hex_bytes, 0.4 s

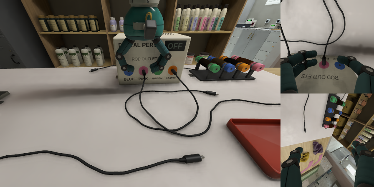R 397 -86 187, 28 70 66, -36 -56 75, 126, tips 0 -75 146, 12 74 147, -12 74 147. L 6 120 284, -1 100 10, -100 0 -8, 46, tips 0 32 130, 12 -31 130, -12 -31 131. Base. Head 11 35. Camera 194, 0 58 81, 100 0 0

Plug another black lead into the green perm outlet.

8008008008008008000008008008008008008008008008008BFB9E6A08A778238DA24800800800800800800800800800800800800800800
